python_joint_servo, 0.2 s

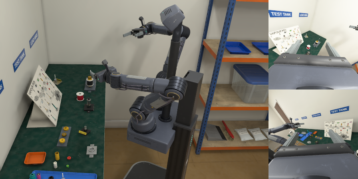R joints -53 -7 -81 92 60 98 96, 381 -270 528, 31 95 -7, 91 -31 -28, 110. L joints -3 -38 -12 134 55 37 103, 343 194 457, 81 -56 -18, -52 -83 20, 92. Torso joints 541. Base. Camera -421 1386 1159, 35 -79 -50, -90 -44 5
right.servo_j([-0.917, -0.115, -1.406, 1.601, 1.051, 1.703, 1.669])
right.gripper.move(0.110)
left.servo_j([-0.061, -0.663, -0.202, 2.331, 0.959, 0.640, 1.802])
left.gripper.move(0.092)
torso.move(0.541)
base.move(0.000, 0.000, 0.000)

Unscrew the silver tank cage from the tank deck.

right.servo_j([-0.918, -0.115, -1.407, 1.601, 1.051, 1.704, 1.669])
left.servo_j([-0.128, -0.581, -0.166, 2.318, 0.830, 0.543, 1.515])
left.gripper.move(0.059)
